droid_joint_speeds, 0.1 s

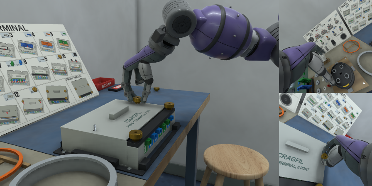R joints 21 26 -30 117 0 -83 47, 423 -157 74, 0 0 -100, 98 -19 0, 19, tips 14 29 124, 25 63 125, 6 64 125, -10 42 56. L joints 64 91 -57 125 62 -54 43, 412 353 255, 0 0 -100, -100 0 0, 96, tips 15 12 123, 21 -106 124, 4 -106 125, -13 -107 122. Torso joints 511. Base. Camera 156 400 245, 41 -88 -25, -91 -42 -1

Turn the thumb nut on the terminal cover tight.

[0.38, 0.90, -0.31, -0.23, 1.78, 1.20, -1.66, 0.73, 0.000, 0.000, 0.000, 0.000, 0.010, 0.000, 0.000, 0.010, 0.000, 0.000, 0.000, 0.000, 0.00, 0.01, 0.00, -0.01, 0.01, 0.01, -0.01, 0.00, 0.000, 0.000, 0.000, 0.000, 0.000, 0.000, 0.000, 0.000, 0.000, 0.000, 0.000, 0.000, -0.001, 0.000, 0.000, 0.00]
